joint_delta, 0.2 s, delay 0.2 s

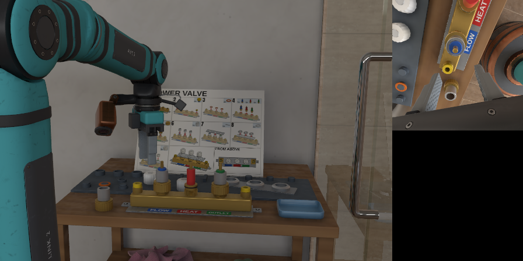R joints 21 -8 110 1 78 -129, 540 -181 137, 0 1 -100, -95 -30 0, 55. Camera -603 -155 421, 97 -13 -19, -13 -99 1

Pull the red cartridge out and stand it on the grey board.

R602532460493508445500
